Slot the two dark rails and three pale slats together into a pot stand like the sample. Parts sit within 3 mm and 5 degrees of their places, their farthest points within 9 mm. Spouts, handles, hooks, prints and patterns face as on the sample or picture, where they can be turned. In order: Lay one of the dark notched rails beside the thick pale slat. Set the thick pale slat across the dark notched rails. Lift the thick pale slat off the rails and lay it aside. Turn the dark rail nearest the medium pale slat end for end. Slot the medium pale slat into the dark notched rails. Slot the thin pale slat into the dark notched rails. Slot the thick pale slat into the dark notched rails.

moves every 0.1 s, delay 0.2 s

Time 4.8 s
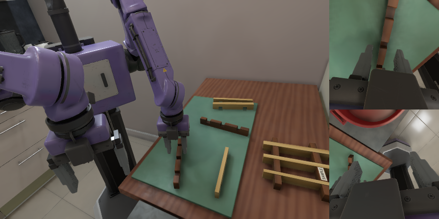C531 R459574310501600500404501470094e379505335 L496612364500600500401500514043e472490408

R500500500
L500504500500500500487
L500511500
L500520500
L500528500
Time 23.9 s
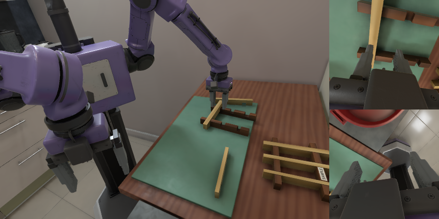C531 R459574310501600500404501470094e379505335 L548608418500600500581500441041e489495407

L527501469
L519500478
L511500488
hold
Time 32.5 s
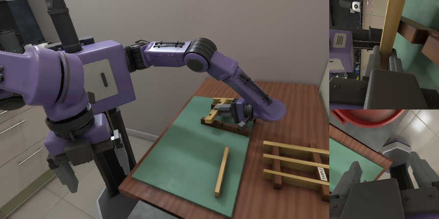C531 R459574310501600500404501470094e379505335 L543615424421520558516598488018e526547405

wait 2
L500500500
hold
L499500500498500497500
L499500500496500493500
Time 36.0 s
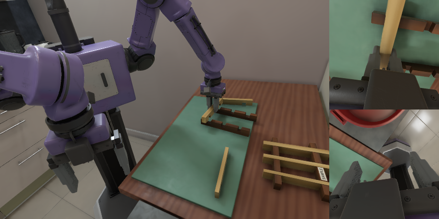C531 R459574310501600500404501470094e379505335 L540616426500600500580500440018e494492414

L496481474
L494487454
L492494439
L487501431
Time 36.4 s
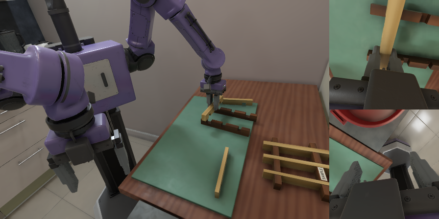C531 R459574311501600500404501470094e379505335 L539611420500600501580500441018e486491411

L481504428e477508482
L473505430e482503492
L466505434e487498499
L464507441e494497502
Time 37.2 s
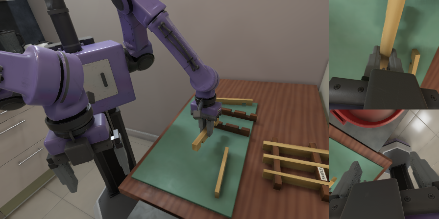C531 R459574310501600500404501470094e379505335 L523615380501600501580500440018e477494404

L499526498
L500521500
L499516500
L499509500
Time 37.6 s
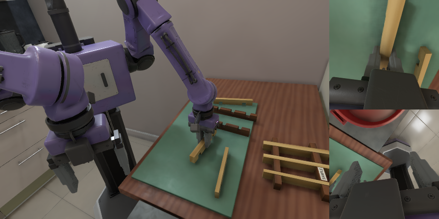C531 R459574310501600500404501470094e379505335 L522624379500600501580500440018e482498400

hold
hold
hold
L500502500500500500523
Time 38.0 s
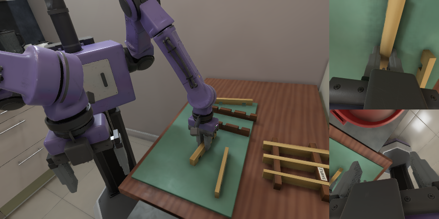C531 R459574310501600500404501470094e379505335 L521625378500600500580500440018e483499399

hold
hold
hold
L500498501
L500493501
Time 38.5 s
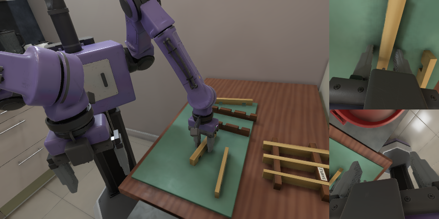C531 R459574310501600501404501470094e379505335 L521626378500600500580500440041e483499399

L500484501500499500500
L502468503500497500500
L507456508500492500500
L519458523500479500500
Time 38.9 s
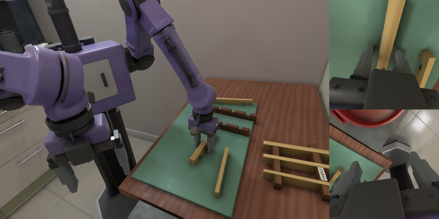C531 R459574310501600500404501470094e379505335 L521624379500600500580500441041e482498400

L532470539500464500503
L543486553500452501500
L549497559500445501500
L551502562500443500500
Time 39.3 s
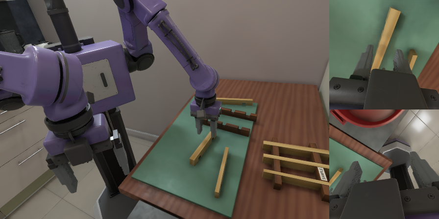C531 R458574310501600501404501470094e379505335 L528611386500600500593500463044e479492407

L551504562500442499500
L551504562501442499500
L550504561501443499500
L545503556501449499500
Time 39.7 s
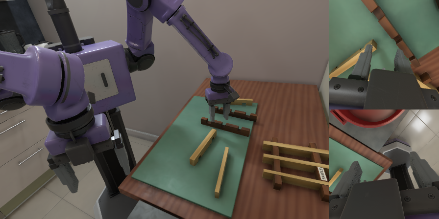C531 R459574310501600500404501470094e379505335 L545611405500600499597501525044e490494408

L539503548501457499500
L529502535501468499500
L519502524500478499500
L510501513500488500500
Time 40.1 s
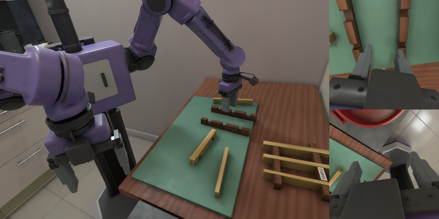C531 R459574310501600500404501470094e379505335 L559612423500600500569500573044e501499410

hold
hold
hold
hold
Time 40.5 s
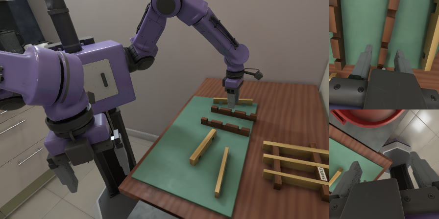C531 R459574310501600500404501470094e379505335 L563612427500600500557500582044e504500411

L500507500500500499486
L501515500
L501525500
L501531500
L500530500
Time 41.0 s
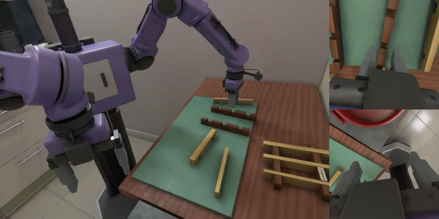C531 R459574310501600500404501470094e379505335 L563615427500600500557500582030e506502411

L500526500
L500516500
hold
hold
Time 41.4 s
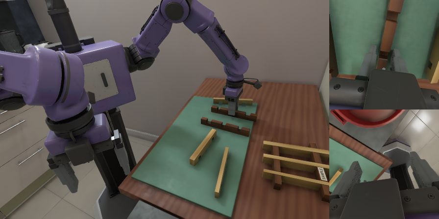C531 R459574310501600500404501470094e379505335 L563624427500600500557500582030e510505411

L499500500500500500470
hold
hold
hold
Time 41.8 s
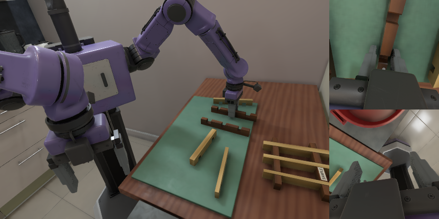C531 R459574310501600500404501470094e379505335 L563626427500600500557500582016e512506411

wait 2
L500494500
L500486500500501500500e491495496
L500471500500506500500
L499462500500513500500
L500464500501526500500
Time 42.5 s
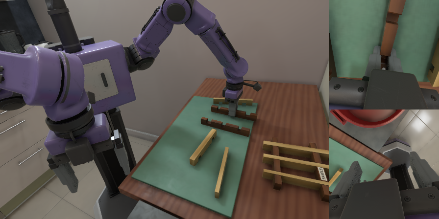C531 R459574310500600500404501470094e379505335 L563623427500600500558500582016e509505410

L499476501501539500500
L500488501501549501500
L500496501500553501500
L501499500500554501500
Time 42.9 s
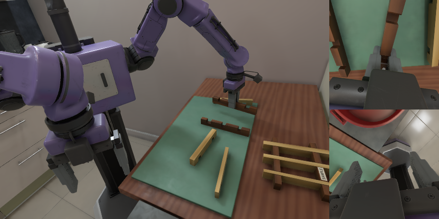C531 R458574310501600500404501470094e379505335 L563613427501600500579499561016e505499413

L500500500500554500500
L499499500500554500500
L499499500500554500500
L499500501500554500500
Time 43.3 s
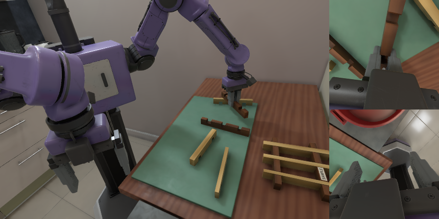C531 R459574310501600500404501470094e379505335 L563613427500600500599500512016e506497418

L500500501500554500500
L500500501500554500500
L500499500500554500500
L500500500500554500500
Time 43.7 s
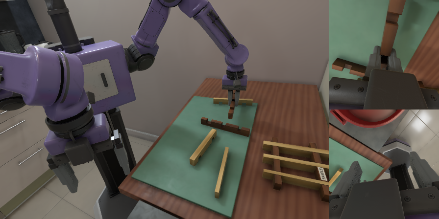C531 R459574310501600501404501470094e379505335 L563613427500600500588500453016e508494426

L500499500500554500500
L500499500500554500500
L500500500500554500500
L499500500500554500500
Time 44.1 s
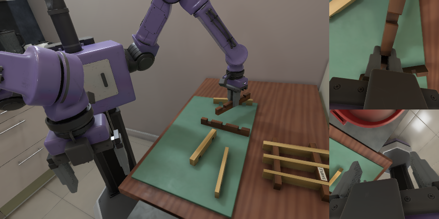C531 R459574310501600501404501470094e379505335 L563613428500600500539500408016e510493436

L499500500500553500500
L500501501501551500500
L500503501501547500500e505503514
L500507500500535500500
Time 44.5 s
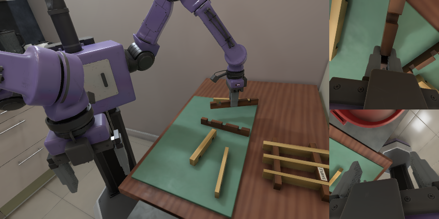C531 R459574310501600501404501470094e379505335 L563613428500600500479500402016e512493444

L500510500500522500500
L500509500500511500500
hold
L499501500
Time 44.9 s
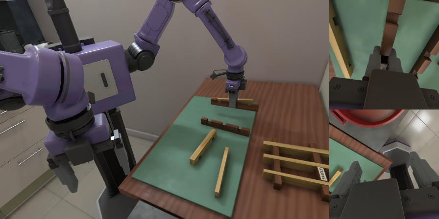C531 R459574310501600500404501470094e379505335 L563615428500600500444500417016e514495446

hold
hold
hold
L500506500
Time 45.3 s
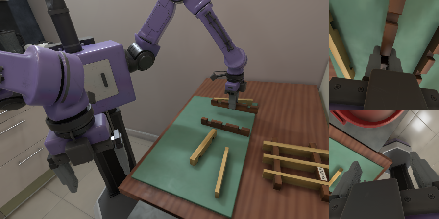C531 R459574310501600500404501470094e379505335 L563616428500600500442500419016e514495446

L500513500
L500521500
L500524500
L500522501
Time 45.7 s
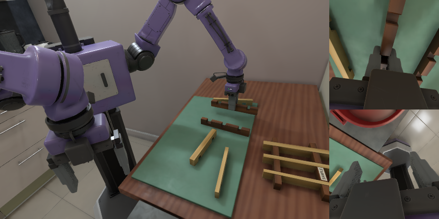C531 R459574310501600500404501470094e379505335 L563619428500600500442500418016e516496445

L500517500
L500510500
hold
hold
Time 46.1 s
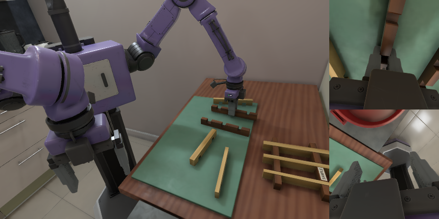C531 R459574310501600500404501470094e379505335 L563626428500600500442500418016e520500444

hold
L500500500500500500522
hold
hold
hold
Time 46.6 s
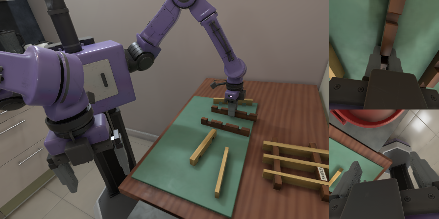C531 R459574310501600500404501470094e379505335 L563626428500600501442500419039e520500444

L500496500
L500490500
L499477504499499500500
L498463509500498500500
L496459524500494500500e471474506
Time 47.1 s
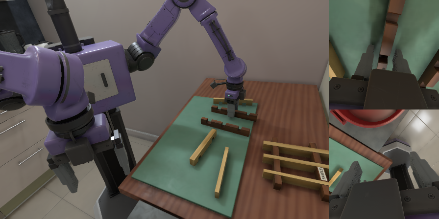C531 R459574310501600500404501470094e379505335 L563624428500600500442500418038e519499444

L494468545500488500500e473478500
L492483561500483500505e481486496
L493495566500482500500e491494495
L495500558500484500500e498499495
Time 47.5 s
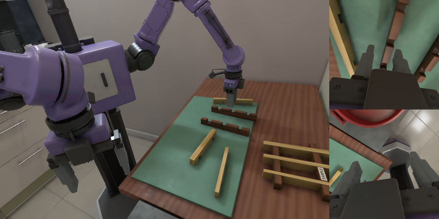C531 R459574310501600501404501470094e379505335 L562613437500600500449500414042e510491446

L496502544500488500500e502501494
L497501528501492500500e502502494
L498500514e501501495
Le501501497
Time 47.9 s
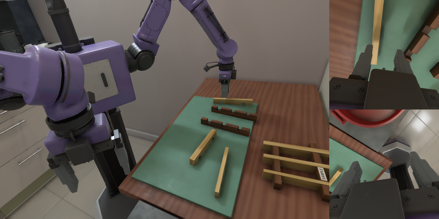C531 R459574310501600500404501470094e379505335 L561612453500600499463499407043e510491445

hold
R500500500 L500500501500500500500
hold
hold
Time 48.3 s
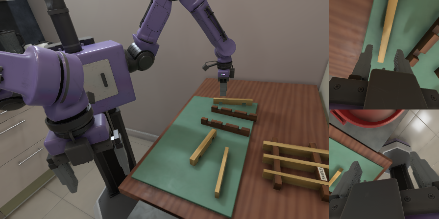C531 R459574310501600500404501470094e379505335 L560612457500600500467500406043e510491444

L505503498500500500485
L512506496
L523512492
L530518490
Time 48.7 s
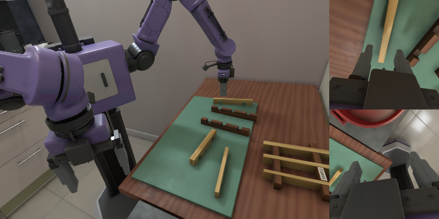C531 R459574310501600500404501470094e379505335 L560613457500600500467500406039e510491444

L527524491
L517527494
L508526497
L502521499
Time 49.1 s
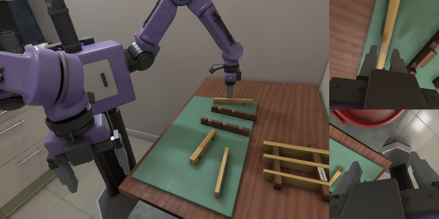C531 R459574310501600500404501470094e379505335 L569619454500600500467500406028e519499443

L500514500
hold
hold
L500500500500500500472
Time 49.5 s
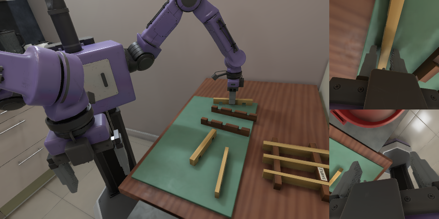C531 R459574310501600500404501470094e379505335 L570625453500600500467500406028e522502444

hold
hold
hold
hold
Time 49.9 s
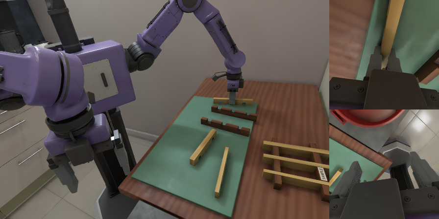C531 R459574310501600500404501470094e379505335 L570626453500600500467500406014e522503444

hold
L500494500
L500485500
L499470498500503500500
L497459494500508500500
L493460484500522500500
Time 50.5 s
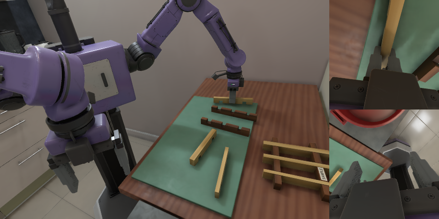C531 R459574310500600500404501470094e379505335 L570622453500600500466500406014e520500444

L489470474500535500500
L486484466500547500500
L485495463500552500500
L485500462500554500500
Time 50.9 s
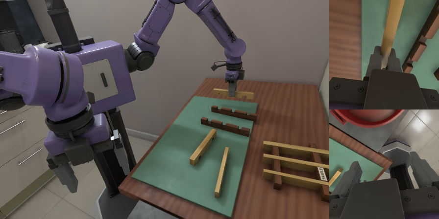C531 R459574310501600500404501470094e379505335 L568612448500600500444500417014e514494443

L485502461500554500500e495496502
L484502461500554500500e497498501
L484502461500554500500
L484502461500554500500
